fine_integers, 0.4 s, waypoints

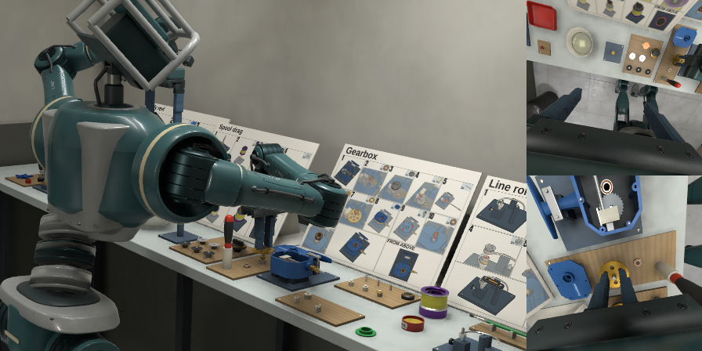R 443 5 857, 1 0 -100, -100 -2 -1, 18. L 330 276 1131, 0 0 -100, 0 -100 0, 110. Base. Camera -811 -1435 1416, 64 74 -20, 76 -64 5
44330,530,85706,-22377,21962,-25,1843,33044,27578,113123,31412,-2,-2,11000,0,0,0

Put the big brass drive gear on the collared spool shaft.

44331,523,85705,-22375,21953,-24,0,33045,27576,113123,31413,-2,-2,11000,-1,0,0
